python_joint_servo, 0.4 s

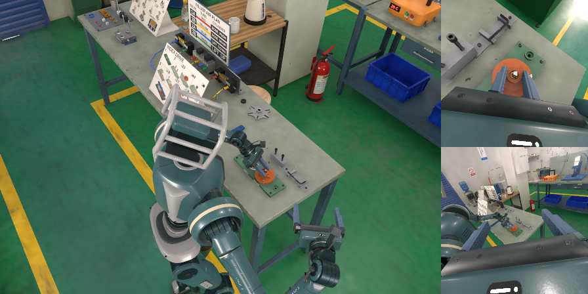R joints 17 62 48 110 -46 88 -21, 316 -352 495, 44 89 -13, 89 -45 -1, 110. L joints 15 49 -35 121 -128 54 -4, 435 139 56, 46 -53 -71, -76 -65 0, 31. Torso joints 448. Base. Camera -195 -826 1467, 26 62 -74, 93 -37 1
right.servo_j([0.289, 1.076, 0.831, 1.919, -0.803, 1.543, -0.358])
right.gripper.move(0.110)
left.servo_j([0.261, 0.848, -0.608, 2.111, -2.241, 0.949, -0.074])
left.gripper.move(0.031)
torso.move(0.448)
base.move(0.000, 0.000, 0.000)

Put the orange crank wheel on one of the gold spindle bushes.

right.servo_j([0.288, 1.075, 0.833, 1.920, -0.804, 1.545, -0.358])
left.servo_j([0.156, 0.724, -0.568, 2.208, -2.641, 1.079, 0.295])
left.gripper.move(0.041)
